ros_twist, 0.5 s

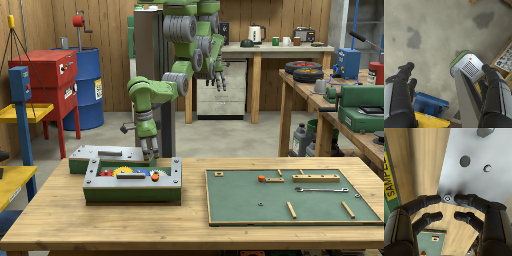R 81 -549 930, 11 5 -99, -45 89 0, 21, tips 18 -19 131, 18 18 130, -18 18 130, -18 -18 130. L 69 467 978, 0 0 -100, 65 -76 0, 126, tips 18 74 147, 18 -74 147, -18 -74 147, -18 74 147. Base. Camera 633 -1850 1498, -28 91 -31, 96 29 0

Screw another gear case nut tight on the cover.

right_twist: {linear: {x: -0.013, y: 0.014, z: 0.000}, angular: {x: 0.02, y: 0.00, z: 1.06}}
right_gripper: {position: 0.010}
right_thumb: {thumb_x: 0.000, thumb_y: 0.008, thumb_z: -0.002}
right_index: {index_x: 0.000, index_y: -0.011, index_z: -0.003}
right_middle: {middle_x: 0.000, middle_y: -0.014, middle_z: -0.003}
right_ring: {ring_x: 0.000, ring_y: 0.014, ring_z: -0.003}
left_twist: {linear: {x: 0.000, y: 0.000, z: 0.000}, angular: {x: 0.00, y: 0.00, z: 0.00}}
left_gripper: {position: 0.126}
left_thumb: {thumb_x: 0.000, thumb_y: 0.000, thumb_z: 0.000}
left_index: {index_x: 0.000, index_y: 0.000, index_z: 0.000}
left_middle: {middle_x: 0.000, middle_y: 0.000, middle_z: 0.000}
left_ring: {ring_x: 0.000, ring_y: 0.000, ring_z: 0.000}
cmd_vel: {linear: {x: 0.000, y: 0.000}, angular: {z: 0.000}}
